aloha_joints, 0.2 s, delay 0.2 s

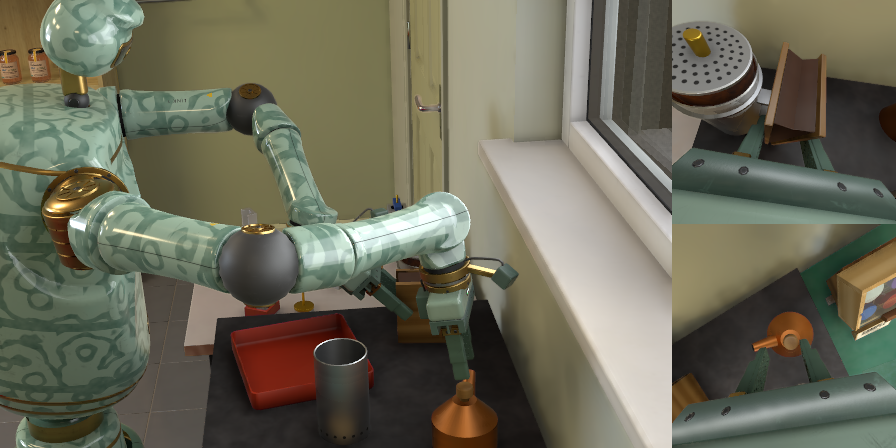R joints 111 60 -107 91 -121 92 -147, 562 -400 130, 15 -9 -99, -48 -87 1, 44. L joints 103 -5 -116 85 -155 67 -103, 571 -121 79, 66 -24 -71, -34 -94 0, 44. Torso joints 258. Base. Camera 90 -1549 885, 23 89 -40, 96 -27 -5
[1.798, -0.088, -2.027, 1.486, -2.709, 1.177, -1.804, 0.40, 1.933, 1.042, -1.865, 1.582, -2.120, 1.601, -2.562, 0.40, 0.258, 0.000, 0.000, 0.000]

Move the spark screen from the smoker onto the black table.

[1.799, -0.087, -2.026, 1.488, -2.708, 1.176, -1.804, 0.31, 1.968, 0.869, -1.832, 1.591, -2.116, 1.684, -2.471, 0.40, 0.258, 0.000, 0.000, 0.000]
